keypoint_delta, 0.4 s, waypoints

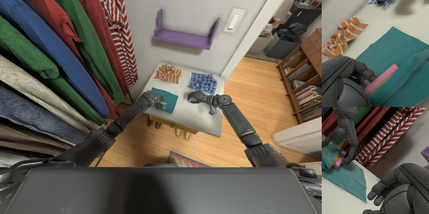R 208 579 423, -41 87 28, -72 -50 49, 14, tips 12 26 104, 18 53 106, 4 53 105, -10 53 102, -23 55 92. L 0 622 420, 0 100 0, -38 0 -93, 56, tips 13 -5 105, 18 -73 105, 3 -74 105, -10 -75 102, -24 -71 92. Base. Head 0 57. Camera 1457, 1 84 54, 100 -2 0

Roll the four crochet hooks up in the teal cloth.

R500500500497498502503502498t500500500i500500500m500500500r499500500l500500500 L500500500497499492503499508t500505500i500496500m500496500r500497500l500492498 B500500500
